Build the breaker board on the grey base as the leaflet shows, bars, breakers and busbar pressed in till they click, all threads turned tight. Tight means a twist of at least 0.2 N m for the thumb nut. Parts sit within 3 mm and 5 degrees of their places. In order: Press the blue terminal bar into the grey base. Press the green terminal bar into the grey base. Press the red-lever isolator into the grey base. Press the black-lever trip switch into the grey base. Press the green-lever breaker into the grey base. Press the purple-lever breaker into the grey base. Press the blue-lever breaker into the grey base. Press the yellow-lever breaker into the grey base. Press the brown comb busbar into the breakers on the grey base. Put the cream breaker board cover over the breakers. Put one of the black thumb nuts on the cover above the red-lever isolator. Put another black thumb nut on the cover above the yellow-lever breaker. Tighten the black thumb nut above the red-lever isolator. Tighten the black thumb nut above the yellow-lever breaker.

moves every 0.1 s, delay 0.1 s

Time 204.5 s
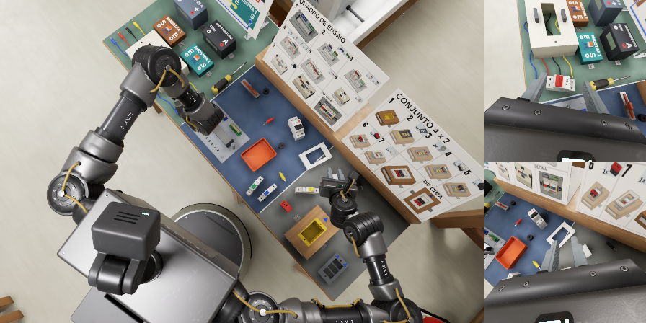C578 R577782301511571570599500485024e595727195 L446797380475570566593500536068e442696356

L497522503
L498516503500499500500
L498509502
hold
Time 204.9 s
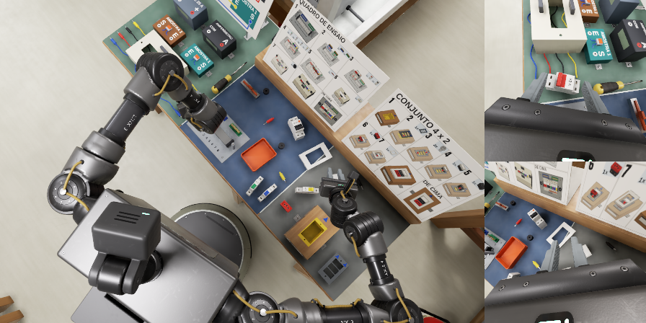C578 R577782301511571570599500485024e595727195 L445805381471571565592500540068e443705356

hold
hold
L500506502
L500512506
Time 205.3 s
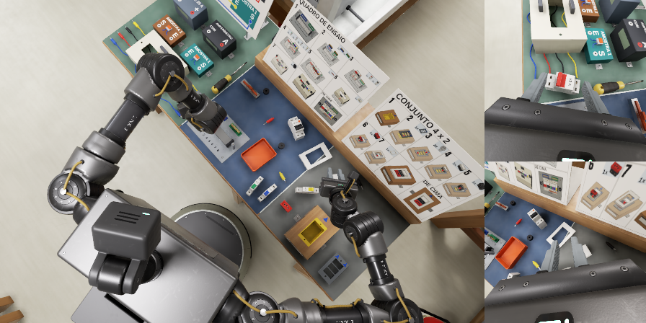C578 R578782301511571570599500485024e595727195 L446806381472571565592500540068e443705356

L499517507
L499518508
L498519506500501499500
L498517506e489520503
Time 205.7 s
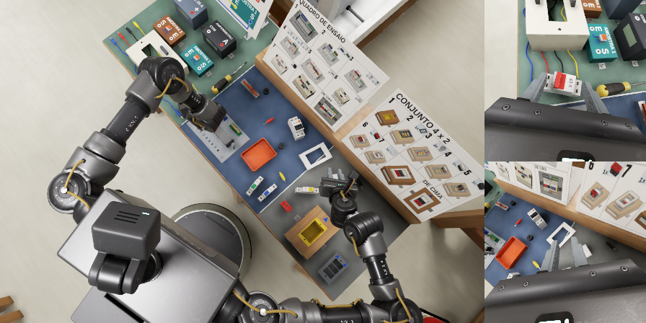C578 R577782301511571570599500485024e595727195 L445812384471571565592500540068e442710356

L498511503
L498505501500500500500
hold
L500499500500500500465
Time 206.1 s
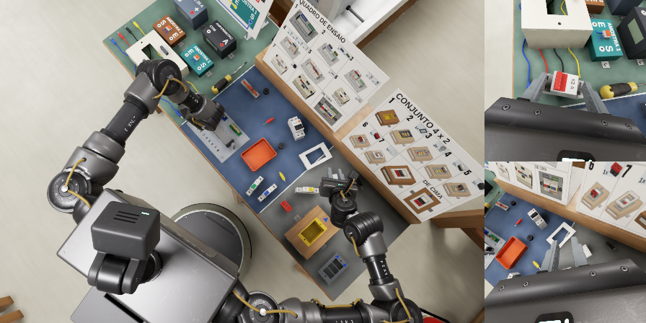C578 R577782302511571570599500485024e595727195 L445816385472571565592500539068e439715357

hold
hold
hold
hold
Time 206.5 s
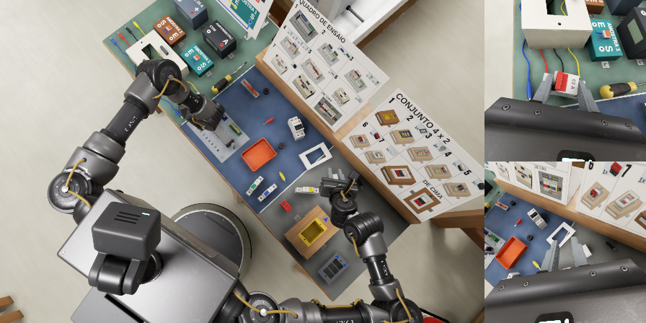C578 R577782301511571570599500485024e595727195 L445816385472571565592500539044e439715357

hold
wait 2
L500487500
L500471500
L502455498500499500500
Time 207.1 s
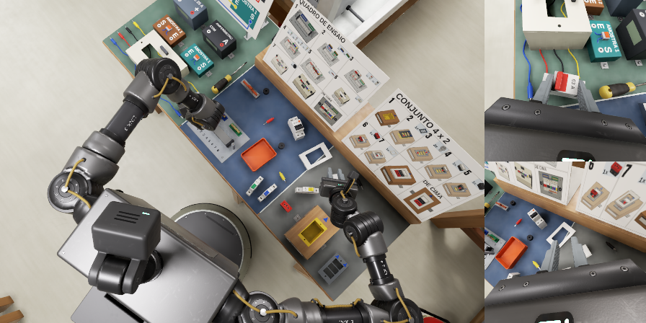C578 R577782302511571570599500485024e595727195 L445813385472571565592500539044e439714357

L505448493500497500500e507454498
L513453484500494500500e524456487
L521462475500491501500e537462477
L530478465500487501500e550478466
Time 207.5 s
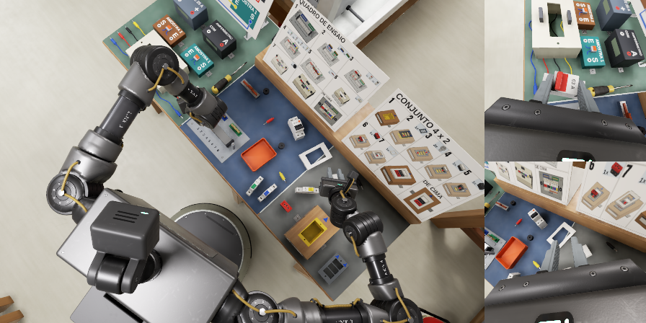C578 R577782302511571570599499485024e595727195 L449794380468571563589500545044e445694354

L535490460500485501500e552489461
L536502458500484500500e547505462
Re501497501 L532511461500486500500e539515465
L521521473500490500500e527523476
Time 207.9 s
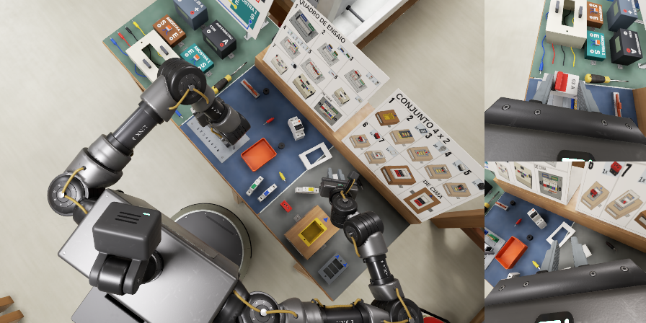C578 R578782301511571570599500485024e595727195 L462793364456571555578500562044e463694340

L511529486500495500500e517528484
L503530496e508527492
L501528499
L500522500
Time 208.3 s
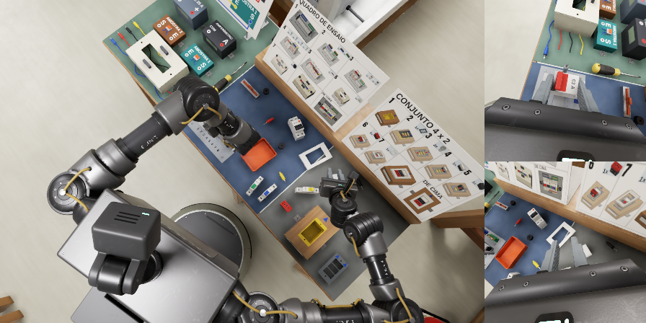C578 R577782302511571570599500485024e595726195 L465804361453571553575500566044e468704335

L500519499
L500510499
L500504499
hold
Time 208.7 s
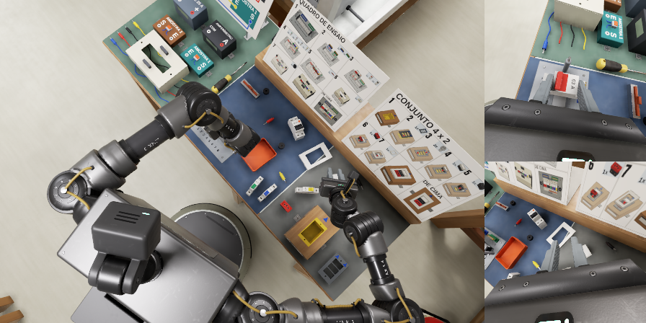C578 R578782301511571570599500485024e595726195 L465809361454571553575500566044e468709334

hold
hold
L497502503
L495504506
L494506508
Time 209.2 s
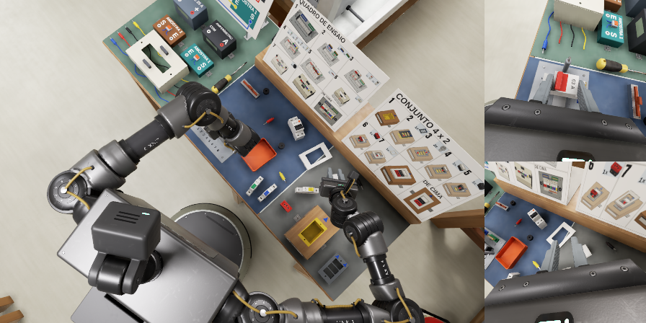C578 R578782301511571570599500485024e595726195 L464810362453571553575500566044e467710335

L495505507
L497504504
L499503501
L500504499
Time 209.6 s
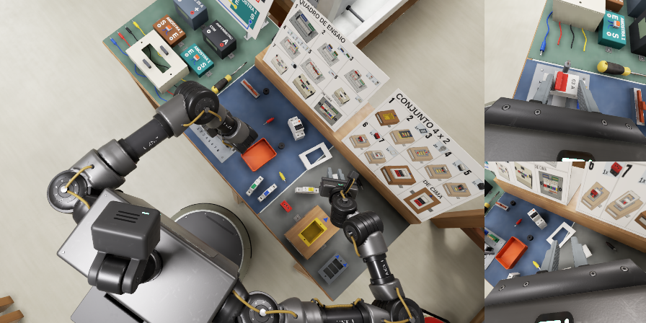C578 R577782302511571570599500485024e595726195 L463812364454571553575500566044e466712336

L500506499
L500507500
L500508500
L500509499
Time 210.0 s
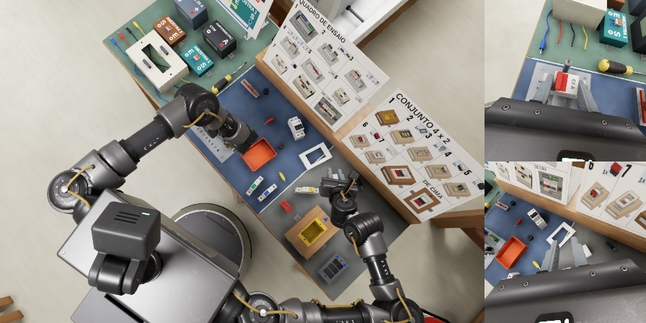C578 R577782301511571570599500485024e595726195 L463814364453571553575500566044e466714336

L500511499500500499500
hold
hold
L500506499
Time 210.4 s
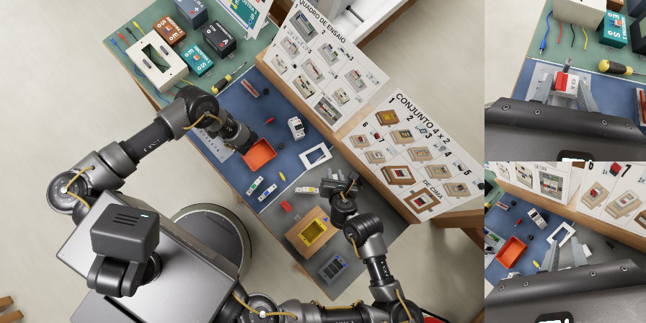C578 R577782301511571570599500485024e595726195 L463814364453570554575500566044e466715335

L500502499
L500499499
L500496499
R500499499
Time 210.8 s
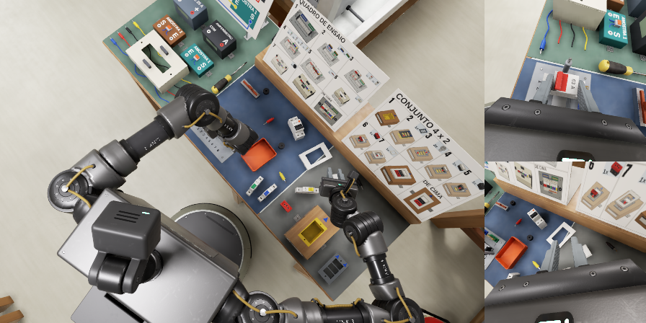C578 R578782302511571570599500485024e595726195 L463814364453570554575500566044e466715336

hold
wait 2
L500496499500500500513
hold
hold
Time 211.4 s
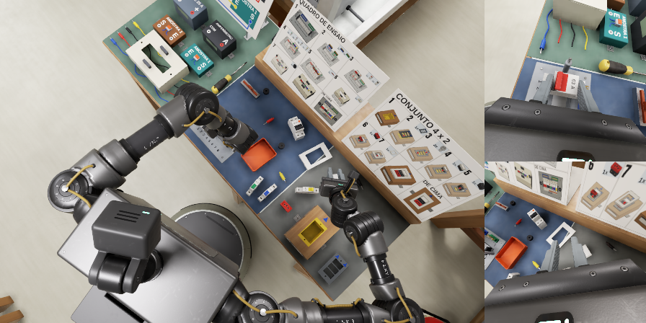C578 R578782302511571570599500485024e595726195 L463814364453571553575500566044e466714336

hold
L500498498
L501488500
L503476501499501500500
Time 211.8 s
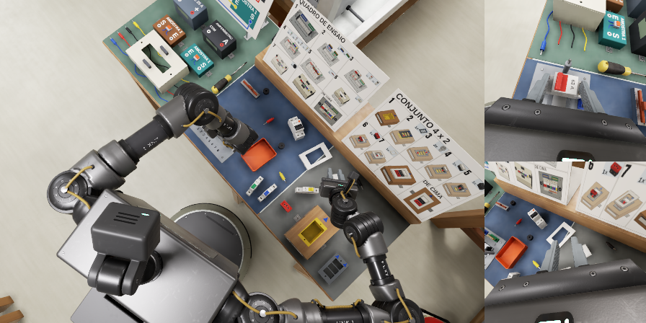C578 R578782301511571570599500485024e595726195 L463812363453570554575500566057e466712337

L511473500500507500500
L521478498500514500503
L536486497501523500500
L546491498501529500500
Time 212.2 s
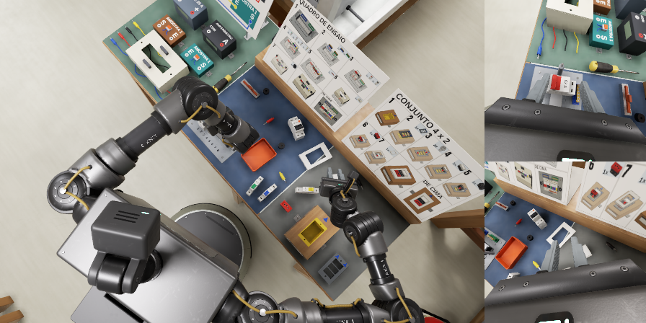C578 R577782301511571570599500485024e595726195 L469803363461571559583500556057e468703335

L551496498501532500500e510495488
L551496498501532500500e504498495
L552496496501533500500e499502503
L552496496501533500500e495502506
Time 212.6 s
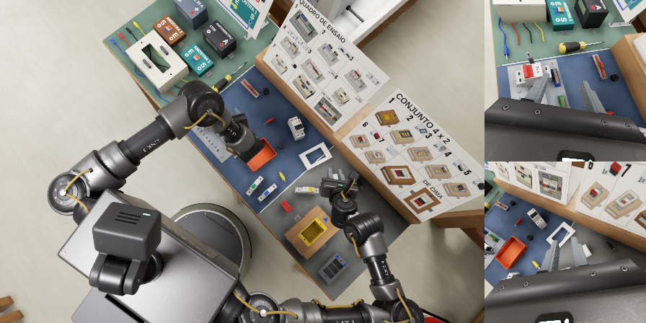C578 R578782301511571570599500485024e595726195 L486801362485570570598500522060e470702332

L552496495501533500500e489505513
L552496494501533500503e483508519
L552496494501533499500e477509526
L551497494501533499500e474509527
